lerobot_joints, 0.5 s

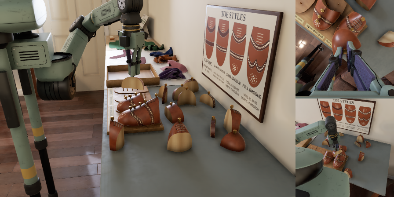R joints -73 112 50 126 48 105 -101, 508 0 1038, 0 -1 -100, 56 -83 1, 9. Torso joints 593. Base. Camera 309 -907 1312, 25 89 -39, 96 -28 -1
{"j1.pos": -73.1, "j2.pos": 111.9, "j3.pos": 50.5, "j4.pos": 125.6, "j5.pos": 47.9, "j6.pos": 104.9, "j7.pos": -100.5, "grip.pos": 7, "t1.pos": 593.1, "forward.pos": 0.0, "left.pos": 0.0, "turn_left.pos": 0.0}

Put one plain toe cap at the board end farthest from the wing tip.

{"j1.pos": -94.7, "j2.pos": 110.3, "j3.pos": 56.5, "j4.pos": 121.4, "j5.pos": 54.2, "j6.pos": 105.2, "j7.pos": -118.7, "grip.pos": 0, "t1.pos": 594.2, "forward.pos": 0.0, "left.pos": 0.0, "turn_left.pos": 0.0}
